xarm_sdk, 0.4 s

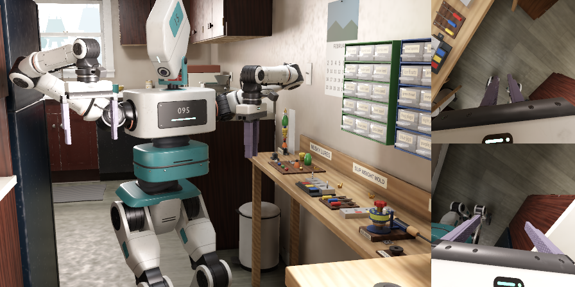R 281 -383 277, 0 0 -100, 0 -100 0, 128. L 420 105 193, 0 -1 -100, 41 -91 1, 25. Base. Camera 1605 -788 510, -83 53 -19, 54 84 -1
right.set_servo_cartesian([280.7, -382.9, 276.7, -179.9, 0.0, 0.0])
right.set_gripper_position(850)
left.set_servo_cartesian([420.1, 105.2, 193.4, 179.5, 0.1, 24.3])
left.set_gripper_position(168)
base.move(0.0, 0.0, 0.0)

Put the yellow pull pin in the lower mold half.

right.set_servo_cartesian([280.7, -383.0, 276.5, -180.0, 0.0, 0.0])
left.set_servo_cartesian([452.4, 204.8, 148.8, 179.8, 0.2, 40.4])
